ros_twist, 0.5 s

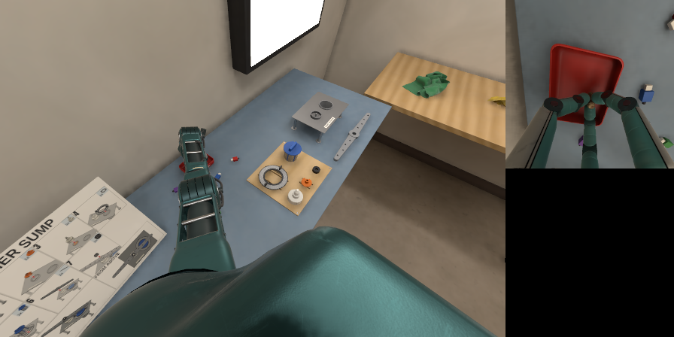R 616 -297 853, 0 0 -100, -97 26 0, 6, tips 0 -9 152, 11 6 152, -11 6 152. Base. Head -49 54. Camera 78 -54 1576, 38 -44 -81, -75 -66 0

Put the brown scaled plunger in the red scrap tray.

twist: {linear: {x: 0.001, y: -0.001, z: 0.001}, angular: {x: 0.00, y: 0.00, z: 0.05}}
gripper: {position: 0.014}
thumb: {thumb_x: 0.000, thumb_y: -0.020, thumb_z: 0.006}
index: {index_x: 0.030, index_y: 0.012, index_z: 0.012}
middle: {middle_x: -0.029, middle_y: 0.012, middle_z: 0.012}
cmd_vel: {linear: {x: 0.000, y: 0.000}, angular: {z: 0.000}}
head: {pan: 0.00, tilt: 0.00}
